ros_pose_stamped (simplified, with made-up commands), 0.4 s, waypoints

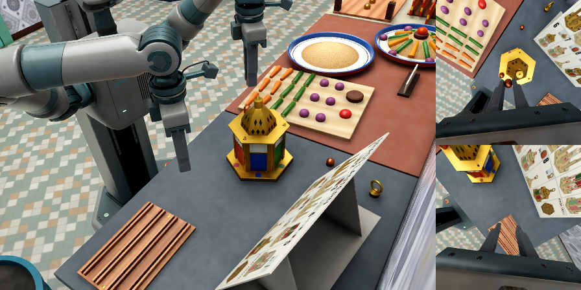R 604 -219 240, 0 0 -100, 82 -58 0, 42. L 556 88 265, -1 0 -100, 78 -63 -1, 22. Base. Camera 1076 -572 794, -53 52 -67, 75 66 -8
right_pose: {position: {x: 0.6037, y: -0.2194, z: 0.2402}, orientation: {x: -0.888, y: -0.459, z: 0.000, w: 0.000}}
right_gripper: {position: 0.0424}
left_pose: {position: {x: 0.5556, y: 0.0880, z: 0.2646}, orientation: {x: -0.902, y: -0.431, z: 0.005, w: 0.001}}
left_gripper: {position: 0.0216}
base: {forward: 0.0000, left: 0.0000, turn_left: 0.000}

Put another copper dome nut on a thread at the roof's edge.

right_pose: {position: {x: 0.6034, y: -0.2193, z: 0.2404}, orientation: {x: -0.888, y: -0.459, z: 0.001, w: 0.000}}
left_pose: {position: {x: 0.6289, y: 0.1068, z: 0.2477}, orientation: {x: -0.798, y: -0.603, z: 0.000, w: 0.002}}
left_gripper: {position: 0.0006}
base: {forward: -0.0001, left: 0.0001, turn_left: 0.000}
